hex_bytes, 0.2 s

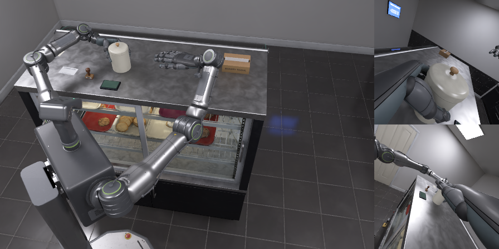R -67 1027 1259, -35 91 19, -81 -40 43, 35, tips 66 124 88, 32 171 115, 5 183 121, -21 172 116, -47 147 101. L -391 1121 1548, 48 50 -72, -83 0 -55, 99, tips 18 2 148, 24 -115 149, 5 -115 149, -15 -112 145, -33 -112 128. Camera 1218, 0 74 67, 100 1 0

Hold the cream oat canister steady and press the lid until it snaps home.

8007FF800800800800B278008008008008008008008008008008008008008008006FF8466B98147F17E34247FA80F7FF800800800800800800800800800800800800
